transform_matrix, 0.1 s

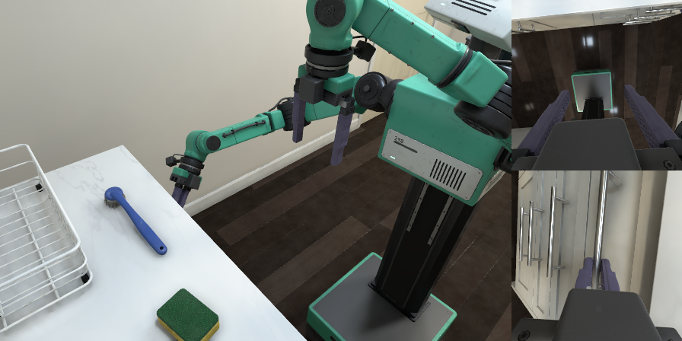R 599 -427 806, 68 30 -67, 70 0 71, 12. L 445 -79 1163, 0 0 -100, 0 -100 0, 80. Camera 849 239 1500, -50 -61 -62, -77 64 0
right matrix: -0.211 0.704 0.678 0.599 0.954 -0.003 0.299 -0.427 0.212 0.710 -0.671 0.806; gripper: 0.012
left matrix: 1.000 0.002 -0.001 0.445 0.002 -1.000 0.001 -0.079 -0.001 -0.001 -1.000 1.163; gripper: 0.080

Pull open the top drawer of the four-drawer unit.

right matrix: -0.210 0.705 0.678 0.598 0.954 -0.004 0.299 -0.426 0.213 0.709 -0.672 0.806; gripper: 0.000
left matrix: 1.000 0.002 0.000 0.445 0.002 -1.000 0.000 -0.080 0.000 0.000 -1.000 1.163
